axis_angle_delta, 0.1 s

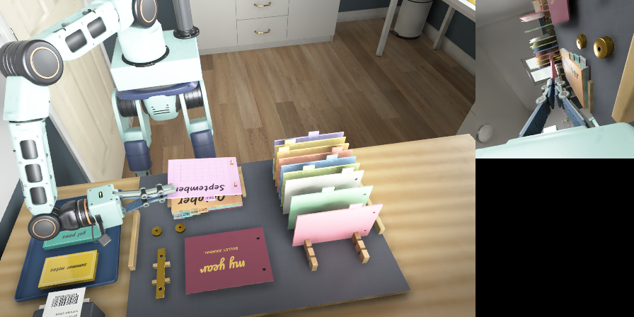R 475 31 93, -21 97 -11, 0 -11 -99, 3. Base. Camera 1020 153 745, -69 8 -72, 16 99 -5

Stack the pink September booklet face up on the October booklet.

position: 0.0 0.0 -0.3; rotation: -0.99 0.09 -0.13 0.3; gripper: 0.0
base: 0.0 0.0 0.0
